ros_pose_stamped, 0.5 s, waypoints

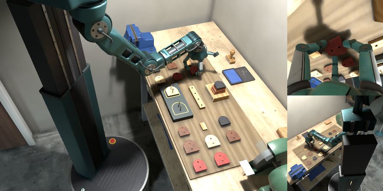R 360 454 893, 0 0 -100, -34 -94 0, 50, tips 0 -34 152, 28 16 151, -29 17 152. Base. Camera 550 -613 1870, -28 60 -75, 91 41 -1
pose: {position: {x: 0.3602, y: 0.4541, z: 0.8928}, orientation: {x: -0.985, y: 0.170, z: 0.001, w: 0.001}}
gripper: {position: 0.0498}
thumb: {thumb_x: 0.0000, thumb_y: -0.0337, thumb_z: 0.1517}
index: {index_x: 0.0278, index_y: 0.0161, index_z: 0.1511}
middle: {middle_x: -0.0293, middle_y: 0.0169, middle_z: 0.1518}
base: {forward: 0.0000, left: 0.0000, turn_left: 0.000}

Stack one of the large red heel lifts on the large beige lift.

pose: {position: {x: 0.3395, y: 0.3851, z: 0.9530}, orientation: {x: -0.985, y: 0.171, z: 0.001, w: 0.000}}
gripper: {position: 0.0352}
thumb: {thumb_x: 0.0000, thumb_y: -0.0079, thumb_z: 0.1404}
index: {index_x: -0.0028, index_y: -0.0014, index_z: 0.1348}
middle: {middle_x: 0.0024, middle_y: -0.0019, middle_z: 0.1342}
base: {forward: -0.0001, left: 0.0000, turn_left: 0.000}
